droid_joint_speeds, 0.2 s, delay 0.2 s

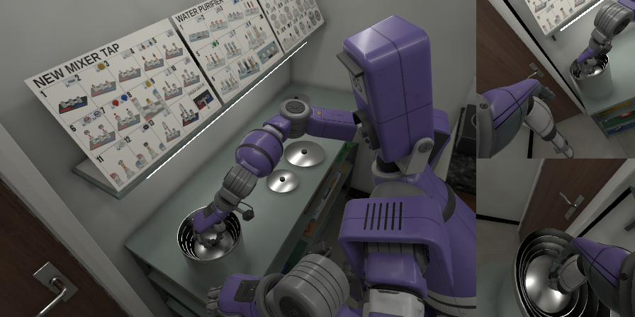R joints 130 -5 -94 81 -111 63 -124, 510 227 146, 1 2 -100, 79 61 2, 12, tips 14 32 124, 24 58 125, 6 60 125, -11 43 56. L joints 6 75 84 126 97 -111 23, 304 408 301, 0 0 -100, -100 0 0, 96, tips 15 12 123, 21 -106 124, 4 -106 125, -13 -107 122. Torso joints 362. Base. Camera 180 579 847, 38 -65 -65, -90 -41 -11

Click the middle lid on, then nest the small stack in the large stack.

[0.00, 0.00, 0.00, 0.00, 0.00, 0.00, 0.00, 0.75, 0.000, -0.019, -0.001, -0.001, 0.025, 0.000, 0.000, 0.021, 0.000, 0.000, -0.005, 0.010, 0.00, 0.00, 0.00, 0.00, 0.00, 0.00, 0.00, 0.00, 0.000, 0.000, 0.000, 0.000, 0.000, 0.000, 0.000, 0.000, 0.000, 0.000, 0.000, 0.000, 0.000, 0.000, 0.000, 0.00]
